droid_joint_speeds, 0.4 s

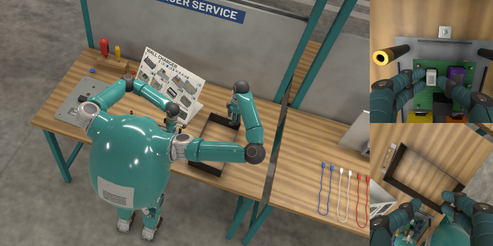R joints 77 114 -41 118 -58 104 1, 289 -404 322, 0 1 -100, -85 -53 -1, 30, tips 0 -24 146, 12 23 147, -12 23 146. L joints 88 10 -74 107 -102 95 -67, 254 -108 61, 1 1 -100, -100 0 -1, 16, tips 0 17 144, 12 -17 146, -12 -16 147. Torso joints 480. Base. Camera -812 -406 1737, 57 12 -81, 31 -95 8

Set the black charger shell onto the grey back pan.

[0.00, 0.00, 0.00, 0.00, 0.00, 0.00, 0.00, 0.76, 0.000, 0.000, 0.000, 0.000, 0.000, 0.000, 0.000, 0.000, 0.000, 0.05, 0.00, 0.06, 0.01, 0.07, 0.04, 0.01, 0.83, 0.000, 0.009, 0.001, 0.000, -0.004, 0.001, 0.000, -0.007, 0.000, 0.000, 0.000, 0.000, 0.000]
